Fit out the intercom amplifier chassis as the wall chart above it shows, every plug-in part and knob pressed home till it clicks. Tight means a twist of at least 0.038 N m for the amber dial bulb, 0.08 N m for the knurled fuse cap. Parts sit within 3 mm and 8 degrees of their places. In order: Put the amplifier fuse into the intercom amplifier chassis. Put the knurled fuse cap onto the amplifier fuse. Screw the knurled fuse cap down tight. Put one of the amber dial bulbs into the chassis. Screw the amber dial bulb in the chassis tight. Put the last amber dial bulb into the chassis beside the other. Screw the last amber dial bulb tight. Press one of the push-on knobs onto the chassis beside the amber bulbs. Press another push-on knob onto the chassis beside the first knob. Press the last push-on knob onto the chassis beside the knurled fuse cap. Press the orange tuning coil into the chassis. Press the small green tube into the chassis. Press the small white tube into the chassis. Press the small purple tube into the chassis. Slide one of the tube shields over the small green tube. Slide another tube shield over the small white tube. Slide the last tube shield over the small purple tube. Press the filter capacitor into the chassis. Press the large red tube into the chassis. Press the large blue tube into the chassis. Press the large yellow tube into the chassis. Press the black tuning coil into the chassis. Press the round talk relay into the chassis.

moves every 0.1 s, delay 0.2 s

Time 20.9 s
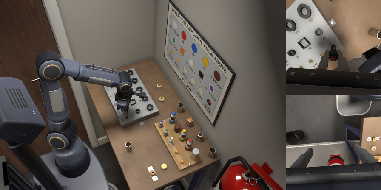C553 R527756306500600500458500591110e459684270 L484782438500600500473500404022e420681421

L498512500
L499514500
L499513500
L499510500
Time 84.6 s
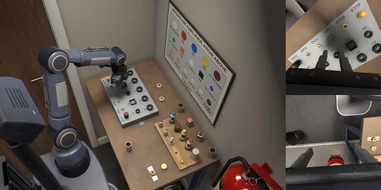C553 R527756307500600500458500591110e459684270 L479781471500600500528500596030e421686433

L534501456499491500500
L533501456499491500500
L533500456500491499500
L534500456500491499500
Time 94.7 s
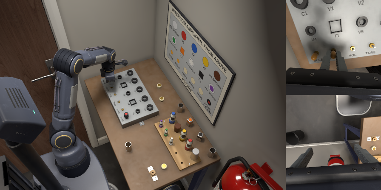C553 R527756307500600500458500591110e459684270 L461791489500600500498500400014e433687432

L499499499500557500500
L499499499500558500500
L500499500500557500500
L500499500500557500500
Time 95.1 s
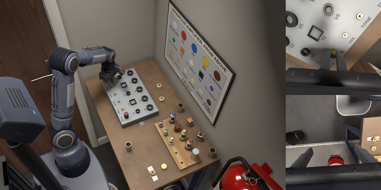C553 R527756307500600500458500591110e459684270 L461792489500600500425500434014e429687434

L500499500501557500500
L500499500501556500500
L500499500500556500500
L500499500500557499500
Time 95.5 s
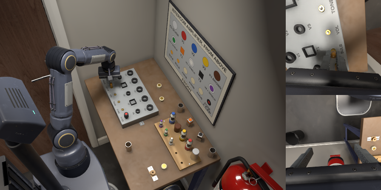C553 R527756306500600500458500591110e459684270 L461792489499600500401499510014e426688435

L500499500500557499500
L500499500501557500500
L500499500501556500500
L500499500500557499500
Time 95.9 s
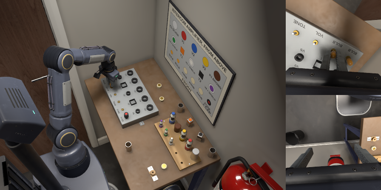C553 R527756307500600500458500591110e459684270 L461792489499600500440500580014e423688437

L500499499500556499500
L500499499500558500500
L501499499500557500500
L500499499500556500500
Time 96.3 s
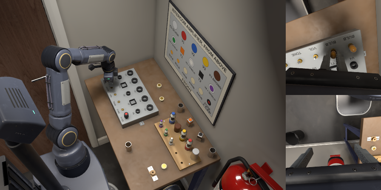C553 R527756307500600500458500591110e459684270 L461792489500600500519500598014e421689438

L500499499500557499500
L500499499500558499500
L500499499500557500500
L500499499500556500500
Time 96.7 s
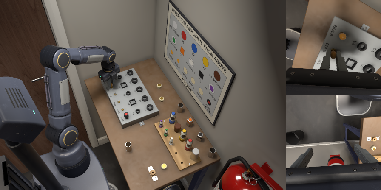C553 R527756307500600500458500591110e459684270 L461792489500600500585500553014e419689439

L500499499500557500500
L500499499500554500510
L500499499500535500509
hold
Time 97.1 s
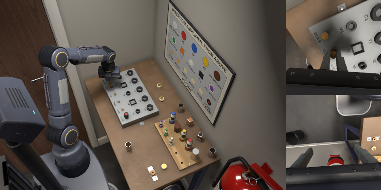C553 R527756307500600500458500591110e459684270 L461792489500600500597500475014e417690440

L499499499500502500500
L499499499500496500500
L499499499500478500500
L499499499500458499500
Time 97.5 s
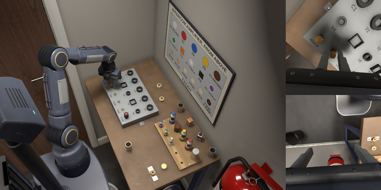C553 R527756307500600500458500591110e459684270 L461792489500600500594500466023e417690440

L499500500500448499500
L499500499500446500500
L499499499500447500500
L499499499500446500500
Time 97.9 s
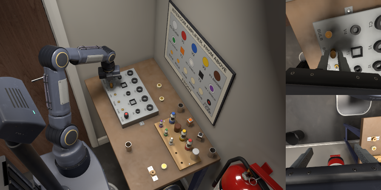C553 R527756307500600500458500591110e459684270 L461792489500600500595500533023e418689439

L499499500500446500500
L500499500500446500500
L499499499500445500500
L499500499500447500500
